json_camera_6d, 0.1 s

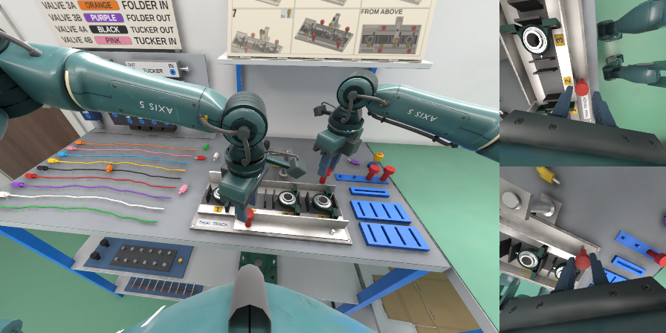R 210 8 480, 0 75 66, 83 -37 42, 26. L -6 91 385, 0 76 66, -44 59 -68, 37. Base. Head 0 41. Camera 411, 0 -75 -66
{"right": {"position": [0.210, 0.008, 0.480], "rotation": [-0.555, -0.546, 0.628, 0.832, -0.366, 0.417], "gripper": 0.026}, "left": {"position": [-0.006, 0.091, 0.385], "rotation": [0.900, 0.282, -0.332, -0.436, 0.591, -0.679], "gripper": 0.037}, "base": [0.000, 0.000, 0.000], "head": [0.000, 0.720]}

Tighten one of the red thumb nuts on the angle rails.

{"right": {"position": [0.210, 0.009, 0.480], "rotation": [-0.556, -0.546, 0.627, 0.831, -0.367, 0.418], "gripper": 0.000}, "left": {"position": [-0.006, 0.091, 0.384], "rotation": [0.900, 0.282, -0.332, -0.436, 0.591, -0.678], "gripper": 0.037}, "base": [0.000, 0.000, 0.000], "head": [-0.001, 0.720]}
